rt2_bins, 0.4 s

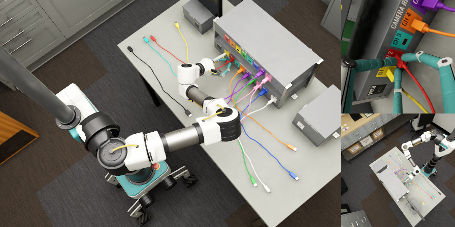R 687 -10 57, 81 1 -58, -58 7 -81, 15, tips 0 -9 196, 15 5 199, -15 8 199. Base. Camera 144 -611 1428, 11 38 -92, 79 -60 -15

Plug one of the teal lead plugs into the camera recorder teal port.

0 106 129 151 127 128 93 213 128 120 130 131 131 129 126 130 128 128 128 128
